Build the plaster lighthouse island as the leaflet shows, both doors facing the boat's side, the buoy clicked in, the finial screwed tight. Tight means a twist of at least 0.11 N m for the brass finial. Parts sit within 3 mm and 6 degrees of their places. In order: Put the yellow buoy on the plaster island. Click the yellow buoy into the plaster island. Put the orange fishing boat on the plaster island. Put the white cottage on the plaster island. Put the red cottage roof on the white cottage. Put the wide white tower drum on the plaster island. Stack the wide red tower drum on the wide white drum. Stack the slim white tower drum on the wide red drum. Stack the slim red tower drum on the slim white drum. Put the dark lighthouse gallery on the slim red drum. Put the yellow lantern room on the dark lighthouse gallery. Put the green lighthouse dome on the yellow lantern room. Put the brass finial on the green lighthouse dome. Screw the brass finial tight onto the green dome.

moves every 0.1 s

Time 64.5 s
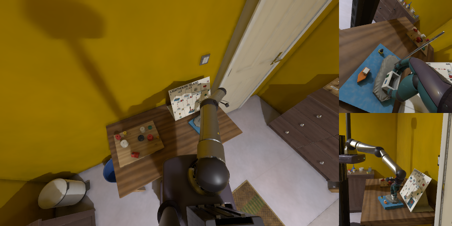C556 R580718391499600501420500440045t514516624i524576625m506576625r490543556l478542551e555629345

hold
hold
Rt502515497i499493499
hold
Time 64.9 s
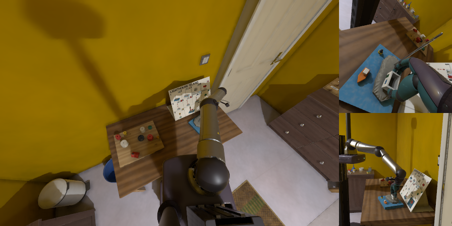C556 R581717391499600501420500440045t514516624i524576625m506577625r490543556l478542551e554628345

hold
R499498499
R498497499499500499500
hold
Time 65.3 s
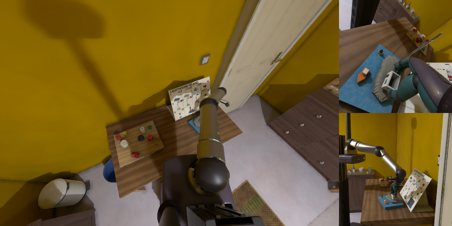C556 R580717391499600501420500440045t515516624i523576625m506577625r490543556l478542551e554628346

hold
R499501499
R499504499
R500506499
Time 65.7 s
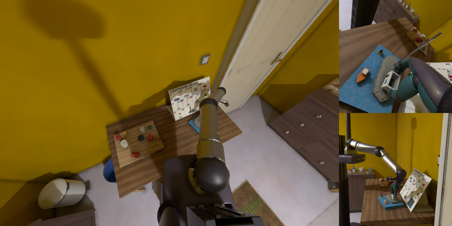C556 R580717391500600500420500440045t515516624i523576625m506577625r490543556l478542551e554629345

R500507499
hold
hold
hold
Rt501514498
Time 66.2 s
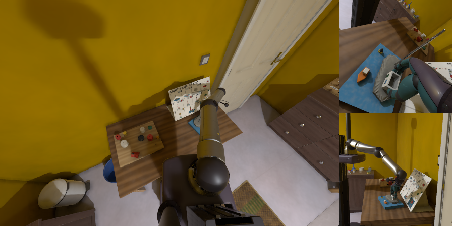C556 R580719391500600500420500440045t515516624i523576625m506576625r490543556l478542551e555630345

Rt500506500i500497500m500497500
Rt500499500i500501500m500501500
Rt500498500i500503500m500503500
Rt500496500i500505500m500505500
Rt500494500i500506500m500506500r500499502l500499501
Rt500496500r500498506l501498505
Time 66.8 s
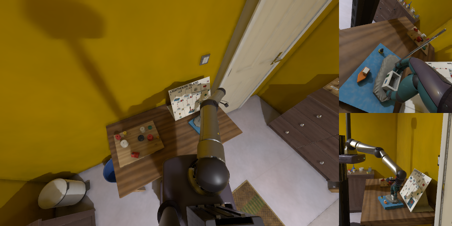C556 R580719391500600500420500440055t515511624i524582625m506582625r490543556l478541551e555630345

Rr500499504l501499504
Rr500497504l500500504
Rr500498504l500499504
hold
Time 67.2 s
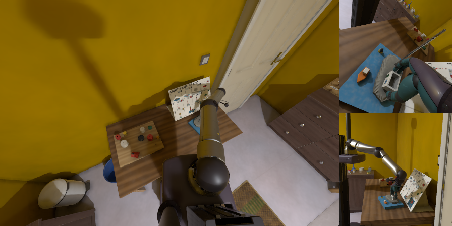C556 R580719391500600500420500440060t515509624i524584625m506584625r490540563l478539557e555630345

R498491501l501499503
R495480505r500500502
R482470510501498500500
R466466514501497500500r500501501
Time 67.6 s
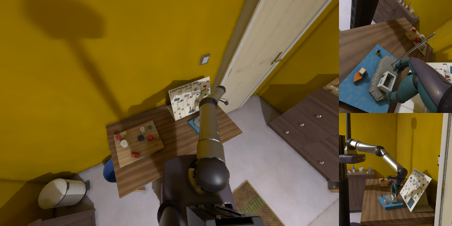C556 R577713393500600501421500439060t515509624i524584625m506584625r490540565l479539559e553627346

R448471509501495501500
R436480498500494501500
R430489483500493501500
R430495472500493500500
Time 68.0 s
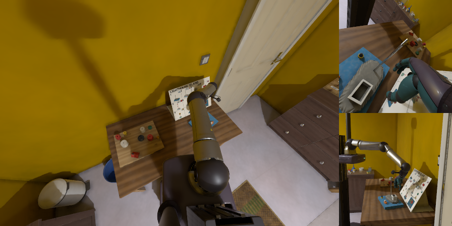C556 R561707394499600501424500435060t515509624i524584625m506584625r490540566l479539559e536618348

R431498464500493500500
R434500460500493500500
R435502457499492500500
R436503456499492500500
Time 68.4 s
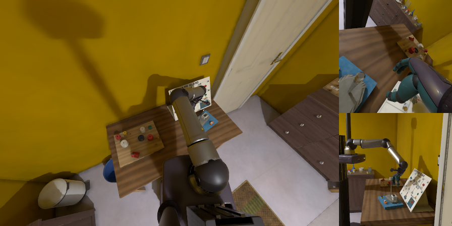C556 R538707381499600502430501429060t515509624i524584625m506584625r490540566l479539559e512609344

R437504454499492500500
R438504454500492500500
R439505453500492500500
R439505453499492500500
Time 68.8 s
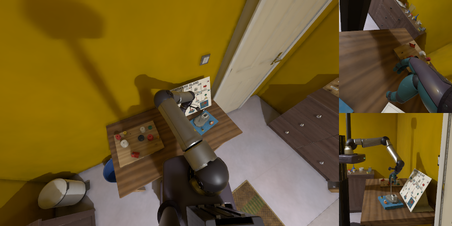C556 R518709366499600502437501423060t515509624i524584625m506584625r490540566l479539559e494604336

R439505452499492500500
R440505452499491500500
R440506452500491501500
R440506452500491501500
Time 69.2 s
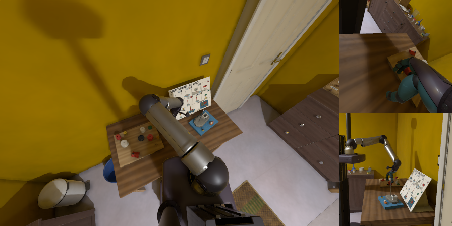C556 R501711354499600501443501418060t515509624i524584625m506584625r490540566l479539559e479599324

R440506452500490500500
R440506453499490500500
R439506453499489500500e467495455
R439506453499489500500
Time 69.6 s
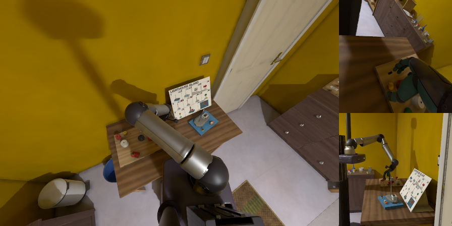C556 R480713337499600500454500411060t515509624i524584625m506584625r490540566l479539559e469596311

R439507454500488500500
R439507454500487500500
R438507455500487500500
R438507455500486500500
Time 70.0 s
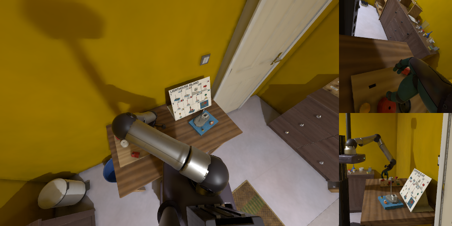C556 R460715323500600500466500406060t515509624i524584625m506584625r490540566l479539559e461596297

R438508455500486500500
R438509456500485500500
R443509461500486500500
R452509467500488500500e489516473
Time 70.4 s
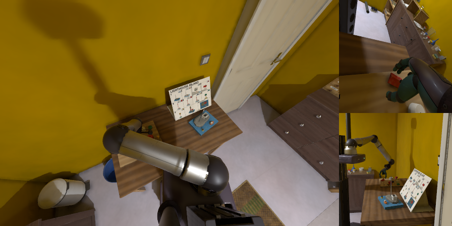C556 R442718310500600500482500402060t515509624i524584625m506584625r490540566l479539559e456598286

R467507478e492515482
R482504487
R493502494500498501500
hold
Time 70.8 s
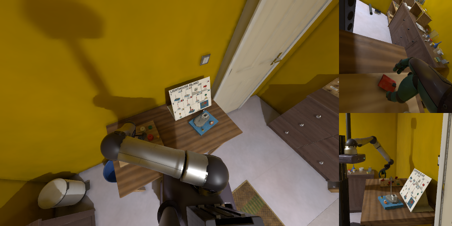C556 R435720306500600500487500401060t515509624i524584625m506584625r490540566l479539559e454601281

hold
R501499499
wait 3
R502499500
hold
hold
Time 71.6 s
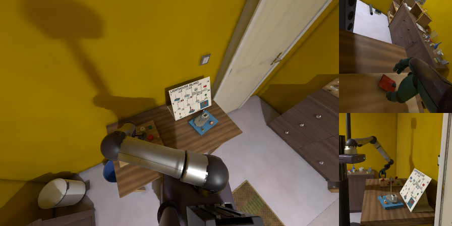C556 R435720306500600500487500401060t515509624i524584625m506584625r490540566l479539559e454601281

hold
R501510500t500502500i500498500m500498500
R501521500499501500500t500505500
R501528500t500501500i500499500m500499500
R501527500
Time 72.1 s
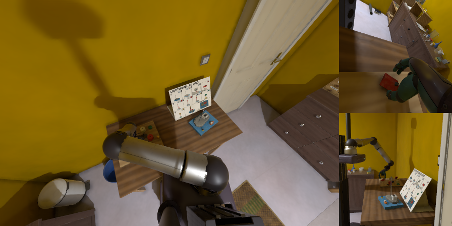C556 R435724306500600500487500401055t515512624i524582625m506582625r490540566l479539559e454605283

R501518500500500500500t500499500
hold
hold
hold
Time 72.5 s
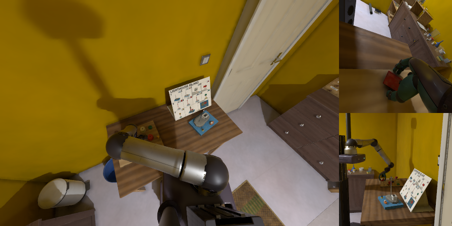C556 R435730306500600499486499401056t515511624i524582625m506582625r490540566l479539559e454609284

hold
Rt500505500i500495500m500495500
hold
Rt500505500i500495500m500495500
Rt500504500i500495500m500495500
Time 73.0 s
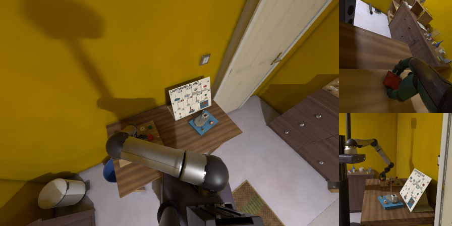C556 R435730306500600499486499401046t515516624i524577625m506577625r490540566l479539559e454609284

Rt500504500i500495500m500495500
Rt500504500i500495500m500495500
Rt500504500i500495500m500495500
Rt500501500i500499500m500499500
Rt501506499i500498499m500498499r500500499l500500499
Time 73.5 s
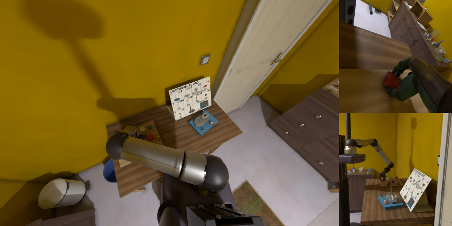C556 R435730306500600499487499401040t515518625i524573626m506573626r490540566l479539559e454609284

Rt501511498i499496499m500496498r500500497l500500497
R500498500t501512498l501500497
R498488501501501500500t501512498i499494499m500494498r500500497
R495475504501502500500i500493499r500500497l501501497
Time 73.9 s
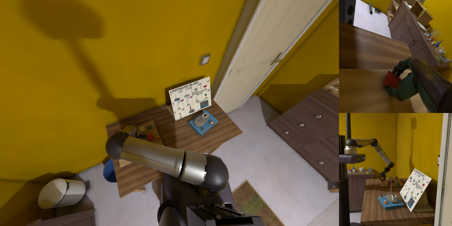C556 R435728306500600500486500401038t515520624i523573625m506572625r490540562l479539556e454609284

R494460515501508500500m500494499
R496452528501513500500t500511498r500500497l500500498
R507453542501519500500r500501497l500500498
R520459550501522500500
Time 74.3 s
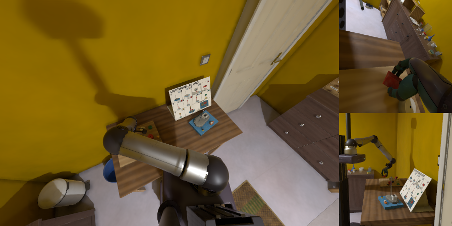C556 R434715316500600501472501404038t515520624i524572625m506572625r490541558l479540553e456599285

R534468554501524500500
R543475554501525500500i499494499r499501498l500501499
R550481553501525500500
R554485551500524500500
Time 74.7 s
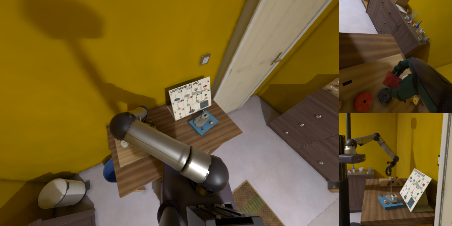C556 R445707331500600501451501413038t515520624i524572625m506572625r490542557l478541552e461592295

R556487550500523500500t501512498r500501499l500501499
R558489549500523499500e522497536
R559490547501523499500e523499535
R561491546501523500500e525501536
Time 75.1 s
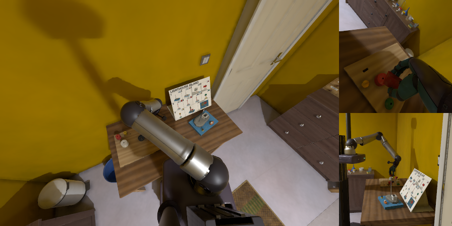C556 R462704347501600501430502428038t515520624i524572625m506572625r490543556l478542551e468590307

R562492545501523500500
R563493544500523500500
R564495542500524500500
R565496541500524500500
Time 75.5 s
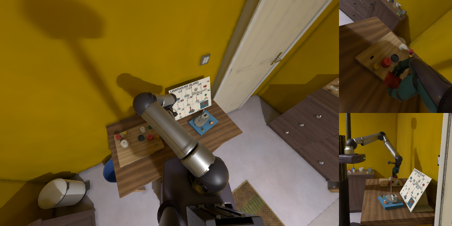C556 R483702363501600501413502451038t515520624i524572625m506572625r490543556l478542551e477590319

R566496540501524500500
R566497539501525500500
R567498537500525500500
R567499535500525500500
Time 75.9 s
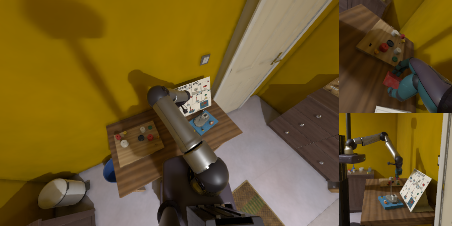C556 R503701375502600501403502476038t515520624i524572625m506572625r490543556l478542551e489592330

R567500532500525500500e539512527
R566500529501526500500
R565501526501526500500
R565502523501526500500
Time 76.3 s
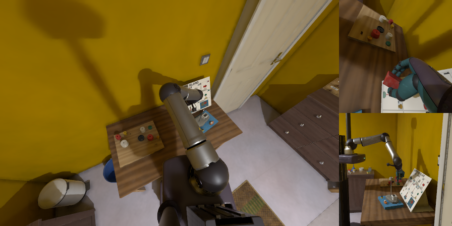C556 R524701385502600500400502504038t515520624i524572625m506572625r490543556l478542551e501595338

R564504519500526500500
R562504516500526500500
R561505513500526501500
R560506510501526501500
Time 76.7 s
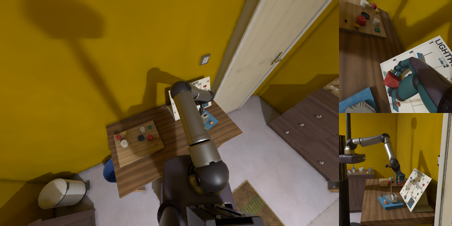C556 R543703391501600499405501532038t515520624i524572625m506572625r490543556l478542551e513597343

R559508507501526500500
R557508505501526500500
R556509503501526500500
R556510501501526500500e531511506
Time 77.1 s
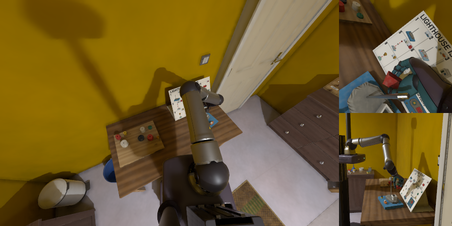C556 R561706393501600500418501557038t515520624i524572625m506572625r490543556l478542551e524599346

R555512498501525500500e530512505
R553513495501525500500e529512504
R546514494501522500500e526512503
R536514493500518500500
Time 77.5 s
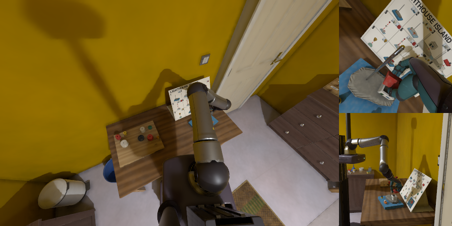C556 R576710392500600500436500576038t515520624i524572625m506572625r490543556l478542551e533603347

R523511495500511500500
hold
hold
hold
hold
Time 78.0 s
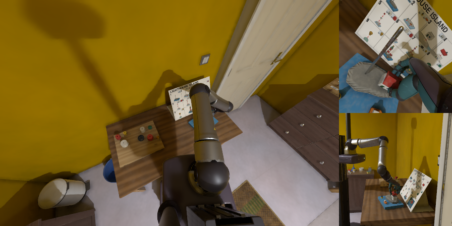C556 R581712391500600500441500581038t515520624i524572625m506572625r490543556l478542551e537605348

hold
Rt502512498
hold
R499500499
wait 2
